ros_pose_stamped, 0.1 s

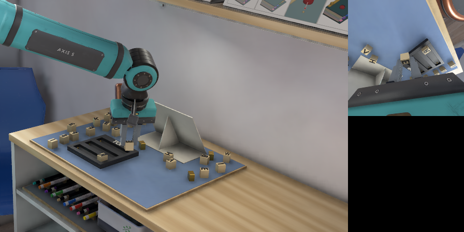R 590 -164 864, 14 25 -96, -85 53 1, 21. Camera -392 -1174 1490, 70 61 -36, 68 -73 7
pose: {position: {x: 0.5900, y: -0.1644, z: 0.8637}, orientation: {x: -0.478, y: 0.866, z: 0.076, w: 0.124}}
gripper: {position: 0.0207}

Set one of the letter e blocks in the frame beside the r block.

pose: {position: {x: 0.5546, y: -0.1113, z: 0.8625}, orientation: {x: -0.634, y: 0.753, z: 0.121, w: 0.129}}
gripper: {position: 0.0000}
